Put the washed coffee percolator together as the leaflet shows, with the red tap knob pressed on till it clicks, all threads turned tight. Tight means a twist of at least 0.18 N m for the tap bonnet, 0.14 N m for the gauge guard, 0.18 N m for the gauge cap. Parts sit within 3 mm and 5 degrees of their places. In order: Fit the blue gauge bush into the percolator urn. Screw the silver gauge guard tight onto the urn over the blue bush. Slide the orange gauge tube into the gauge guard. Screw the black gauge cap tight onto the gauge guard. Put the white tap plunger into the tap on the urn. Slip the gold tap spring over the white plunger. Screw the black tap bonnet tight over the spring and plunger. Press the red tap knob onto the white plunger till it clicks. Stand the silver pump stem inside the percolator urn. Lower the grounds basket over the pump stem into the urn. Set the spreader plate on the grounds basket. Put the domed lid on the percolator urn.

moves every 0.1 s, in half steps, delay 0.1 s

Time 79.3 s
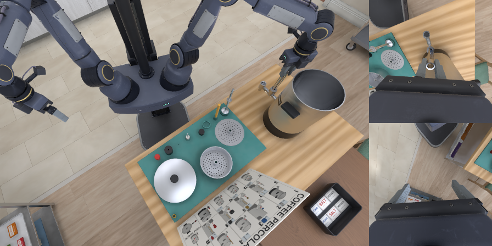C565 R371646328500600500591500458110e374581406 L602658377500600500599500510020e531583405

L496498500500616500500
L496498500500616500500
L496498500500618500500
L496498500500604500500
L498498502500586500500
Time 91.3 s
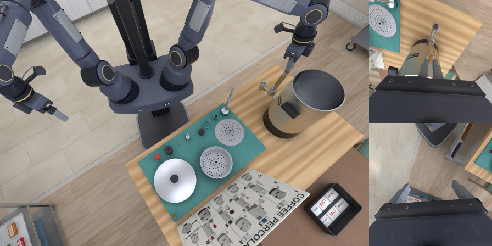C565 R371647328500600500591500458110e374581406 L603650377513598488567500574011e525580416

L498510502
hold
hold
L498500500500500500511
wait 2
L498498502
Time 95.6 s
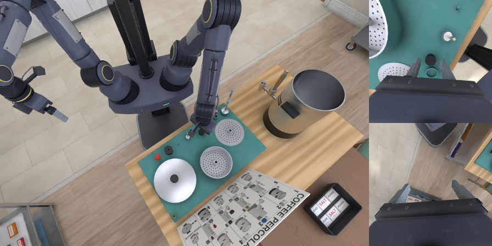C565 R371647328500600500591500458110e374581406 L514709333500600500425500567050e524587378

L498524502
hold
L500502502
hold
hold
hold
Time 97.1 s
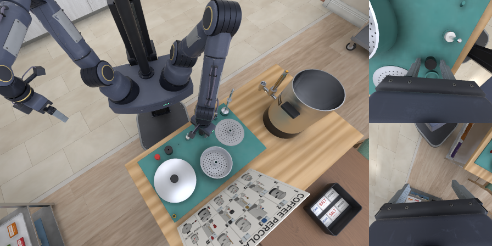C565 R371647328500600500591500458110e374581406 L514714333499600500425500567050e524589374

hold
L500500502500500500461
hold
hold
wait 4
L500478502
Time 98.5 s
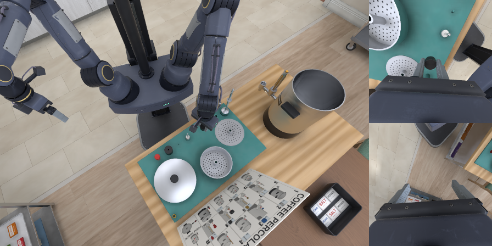C565 R371647328500600500591500458110e374581406 L516694334500600499424500565029e523583388

L579402541502474500500
L587412547502470500500
L591414551500468500500
L593416551500468500500
L595422551502468500500
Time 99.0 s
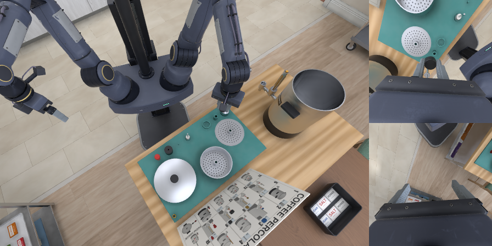C565 R371647328500600500591500458110e374581406 L538669345499600499410499543029e523580414

L599424552502468498500
L601434554502466498500
L605444556502464500500
L612454560502462500500
L614466559500460498500
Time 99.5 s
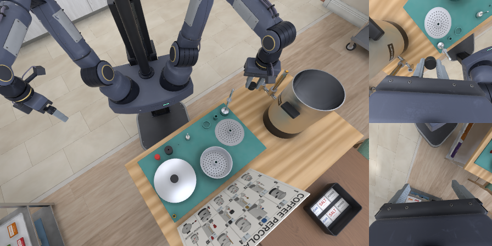C565 R371647328500600500591500458110e374581406 L566650360499600500401499512029e521580423

L614476559500460498500
L614480561502462498500
L605484556502464498500
L593490549500468498500
L560506533500480500500
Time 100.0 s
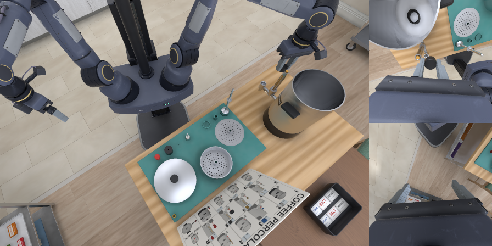C565 R371647328500600500591500458110e374581406 L595645375499600500403499477029e525581412

L533518520500488500500
L510516507
hold
L498498500500500498500
hold
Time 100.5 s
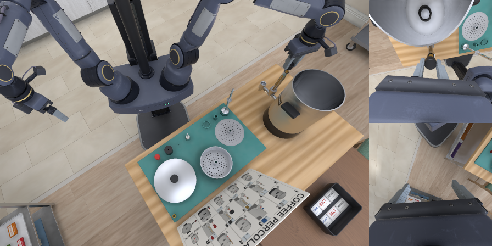C565 R371647328500600500591500458110e374581406 L602647379499600500405499469029e530582407

L498500500
L498502500
L500504498
L500504496
L500504496
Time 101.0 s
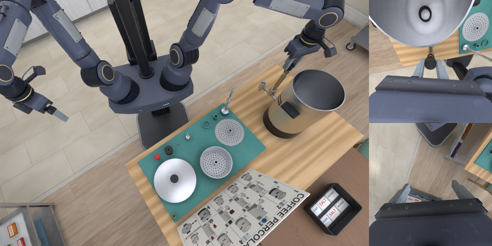C565 R371647328500600500591500458110e374581406 L602648378500600500405500469029e530582407

L500506496
L500506496
L500506498
L498508500
L498510502
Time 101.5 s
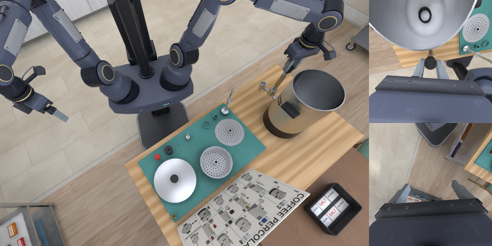C565 R371647328500600500591500458110e374581406 L603650377500600500405500469029e530583406

L500510502
L500508502
L498508502
L498510502
L498510502
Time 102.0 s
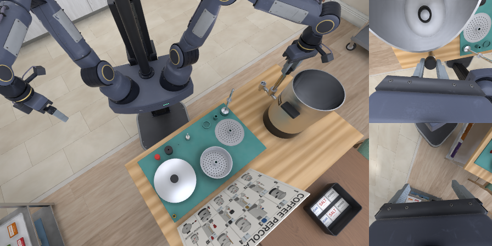C565 R371647328500600500591500458110e374581406 L603653377500600500405500469029e531583406

L498498502
hold
hold
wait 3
L500500500500546500500
L500500500500594500500
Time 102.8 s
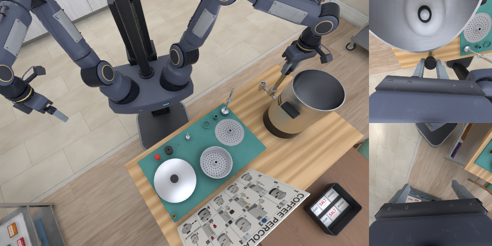C565 R371647328500600500591500458110e374581406 L602653377500600500405500469029e530583406

L500500502500610500500
L500500502500610500500
L500500502500610500500
L500500502500610500500
L500500500500610500500
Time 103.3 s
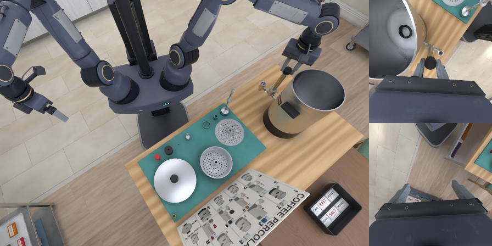C565 R371647328500600500591500458110e374581406 L602653377500600500421500562029e531583407

L500500500500612500500
L500500500500612500500
L500500500500612500500
L500500500500612500500
L500500500500612500500
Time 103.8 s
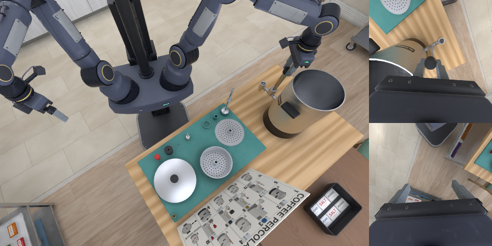C565 R371647328500600500591500458110e374581406 L602653377500600500514500599029e532583408

L500500500500610500500
L500500500500612500500
L500500500500614500500
L500500500500612500500
L500500500500614500500
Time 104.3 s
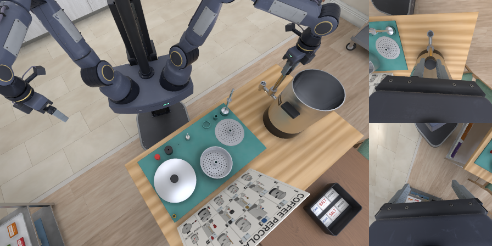C565 R371647328500600500591500458110e374581406 L602653377500600501593500538029e532584409

L500500500498610500500
L500500500498610500500
L500500500500612500500
L500500500500610500500
L500500500500610500500
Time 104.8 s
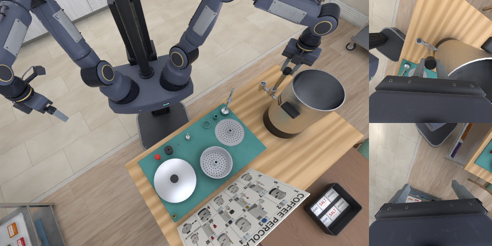C565 R371647328500600500591500458110e374581406 L602654377500600500578500437029e532584410

L500500500500614500500
L500500500500604500500
L500500500500566500500
hold
L498500500500504500500
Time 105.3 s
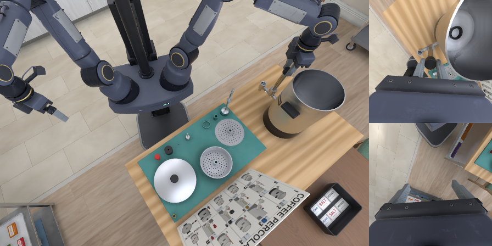C565 R371647328500600500591500458110e374581406 L603654377500600500502500400029e533584411

hold
hold
L500500500500500500511
hold
hold
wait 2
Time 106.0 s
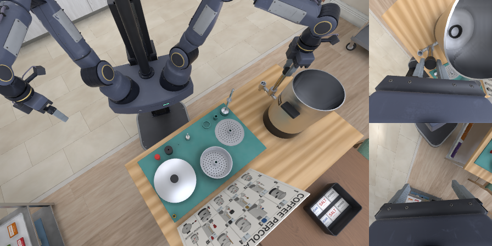C565 R371647328500600500591500458110e374581406 L603654377500600500497500400037e533584411

L498498502
L498498502500492500500
L498498502500452500500
L498498502500410500500
L498498500500390500500
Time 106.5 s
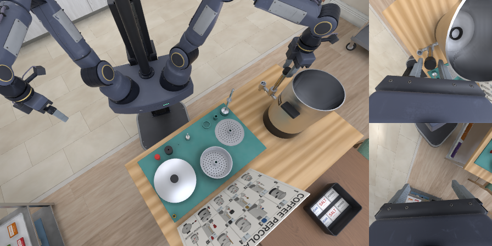C565 R371647328500600500591500458110e374581406 L603654377500600500512500401040e533584411

L498498500500388500500
L498498502500388500500
L498500502500388500500
L498500500500384500500
L500498500500384500500
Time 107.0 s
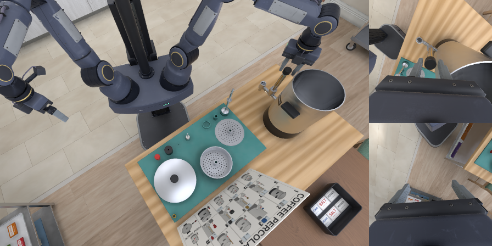C565 R371647328500600500591500458110e374581406 L603654377500600500592500461040e532584410

L500498500500386500500
L498498502500388500500
L498500502500388500500
L498498502500386500500
L498498500500388500500
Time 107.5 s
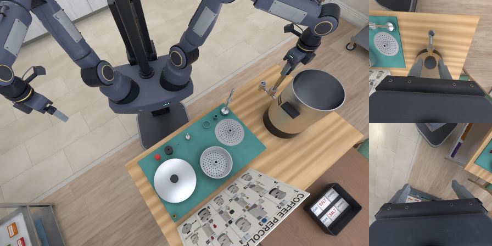C565 R371647328500600500591500458110e374581406 L603654377500600500578500563040e532583409

L498498500500388500500
L498500500500388500500
L500500502500386500500
L500498502500384500500
L498498502500388500500
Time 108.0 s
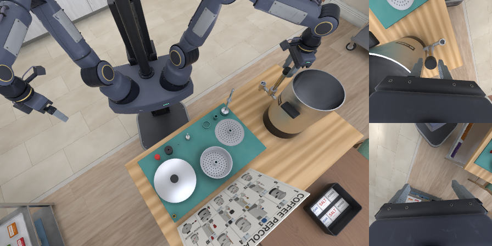C565 R371647328500600500591500458110e374581406 L603654377500600500482500598040e532583407

L498498500500388500500
L498498500500386500500
L498498500500388500500
L498500502500388498500
L498500502500388498500
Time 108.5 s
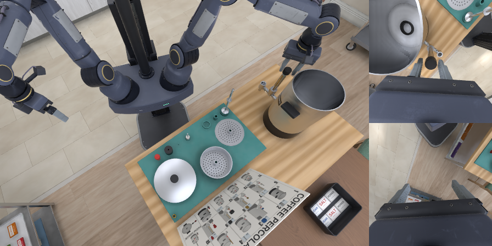C565 R371647328500600500591500458110e374581406 L603654377499600500405499532040e531583406

L498498502500394500500
L498498502500434500500
L500498500500478500500
hold
hold
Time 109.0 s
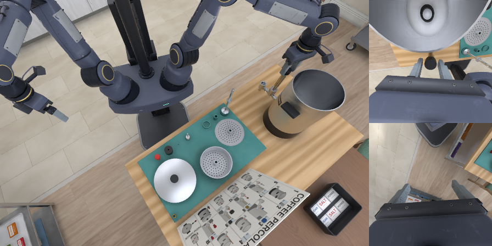C565 R371647328500600500591500458110e374581406 L603654377500600500408500461040e530583405

L498498502500500500460
hold
hold
hold
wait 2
L500500502500508500500
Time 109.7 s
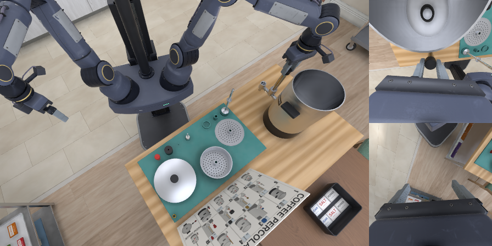C565 R371647328500600500591500458110e374581406 L602654377500600500408500461029e531583405

L500500502500548500500
L498500500500590500500
L498500500500610500500
L498500500500614500500
L498500502500614500500
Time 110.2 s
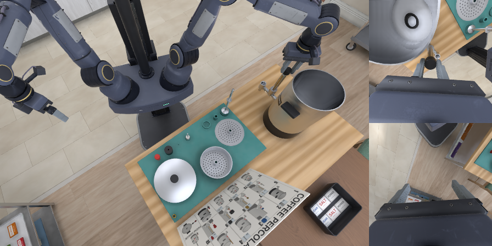C565 R371647328500600500591500458110e374581406 L602654377500600501404500526029e531583406

L500500502500614500500
L500500500500616500500
L498500500500616500500
L498500500500616500500
L498500500500614500500
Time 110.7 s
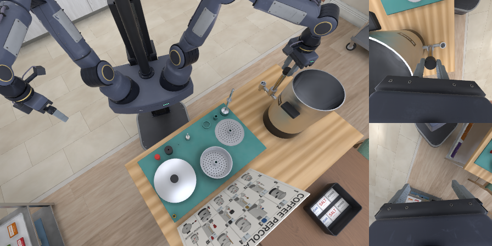C565 R371647328500600500591500458110e374581406 L602654377500600500477500597029e531583407

L498500502500616500500
L498500502500614500500
L498500500500612500500
L498500500500614500500
L500500500500612500500
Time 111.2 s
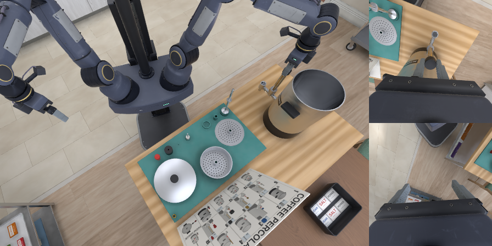C565 R371647328500600500591500458110e374581406 L602654377500600500575500567029e531583409

L500500502500612500500
L498500502500614500500
L498500502500616500500
L498500500500612500500
L498500500500616500500
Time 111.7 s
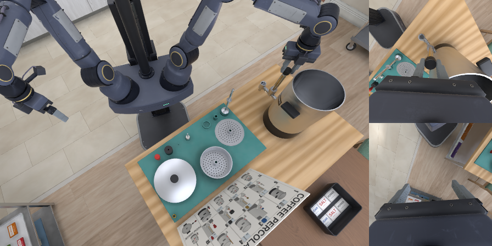C565 R371647328500600500591500458110e374581406 L602654377500600500597500478029e532583410

L498500500500614500500
L498500502500612500500
L500500502500612500500
L500500500500608500500
L498500502500566500500
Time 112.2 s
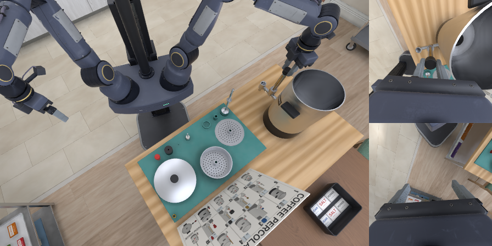C565 R371647328500600500591500458110e374581406 L603654377500600500517500401029e533584410

hold
hold
L498500502500500500500
L498500502500500500511
hold
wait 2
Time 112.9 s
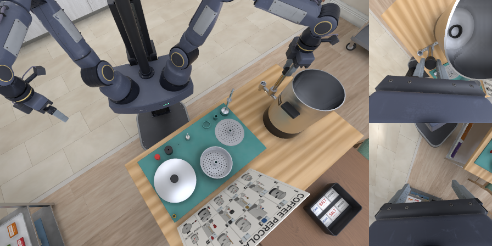C565 R371647328500600500591500458110e374581406 L602654377500600500497500400034e533584411

L500498500
hold
L498498500500492500500
L498498502500454498500
L498498502500410498500
L498498500500390500500
